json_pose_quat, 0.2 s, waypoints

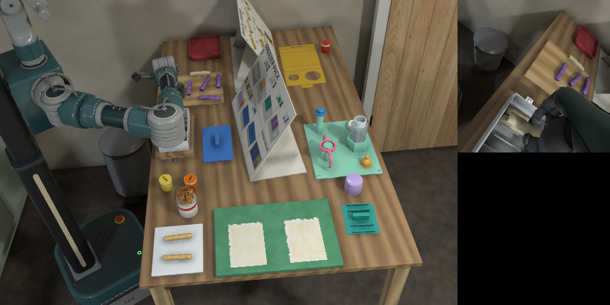R 417 -99 900, -13 -24 -96, 47 84 -27, 5, tips 15 32 124, 16 61 125, 6 44 65, -10 41 57, -22 41 52. Base. Camera -43 -1378 1995, 33 63 -71, 84 -53 -8
{"arm": {"position": [0.417, -0.099, 0.900], "rotation": [0.032, -0.250, -0.959, 0.133], "gripper": 0.005, "thumb": [0.015, 0.032, 0.124], "index": [0.016, 0.061, 0.125], "middle": [0.006, 0.044, 0.065], "ring": [-0.010, 0.041, 0.057], "little": [-0.022, 0.041, 0.052]}, "base": [0.000, 0.000, 0.000]}

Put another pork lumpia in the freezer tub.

{"arm": {"position": [0.403, -0.125, 0.888], "rotation": [0.037, -0.255, -0.955, 0.146], "gripper": 0.000, "thumb": [0.016, 0.039, 0.122], "index": [0.016, 0.055, 0.124], "little": [-0.021, 0.041, 0.052]}}
